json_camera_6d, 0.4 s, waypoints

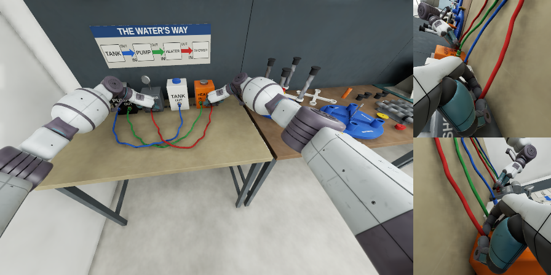R 24 -215 906, -27 18 95, -95 11 -29, 0, tips 27 47 130, 28 70 132, 9 56 79. L -340 -177 868, -1 18 98, -100 1 -1, 0, tips 27 -46 130, 28 -69 133, 9 -56 79. Base. Camera 536, 0 -70 -71
{"right": {"position": [0.024, -0.215, 0.906], "rotation": [0.153, 0.978, -0.139, -0.951, 0.108, -0.289], "gripper": 0.000, "thumb": [0.027, 0.047, 0.130], "index": [0.028, 0.070, 0.132], "middle": [0.009, 0.056, 0.079]}, "left": {"position": [-0.340, -0.177, 0.868], "rotation": [0.007, 0.984, -0.176, -1.000, 0.005, -0.011], "gripper": 0.000, "thumb": [0.027, -0.046, 0.130], "index": [0.028, -0.069, 0.133], "middle": [0.009, -0.056, 0.079]}, "base": [0.000, 0.000, 0.000]}

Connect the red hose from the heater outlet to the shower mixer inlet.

{"right": {"position": [0.024, -0.215, 0.905], "rotation": [0.072, 0.984, -0.163, -0.974, 0.035, -0.222], "gripper": 0.000, "thumb": [0.029, 0.074, 0.115], "index": [0.033, 0.044, 0.116], "middle": [0.009, 0.055, 0.079]}, "left": {"position": [-0.340, -0.177, 0.868], "rotation": [0.087, 0.982, -0.170, -0.994, 0.074, -0.081], "gripper": 0.000, "thumb": [0.029, -0.073, 0.115], "index": [0.033, -0.044, 0.116], "middle": [0.009, -0.056, 0.078]}, "base": [0.002, 0.000, 0.000]}
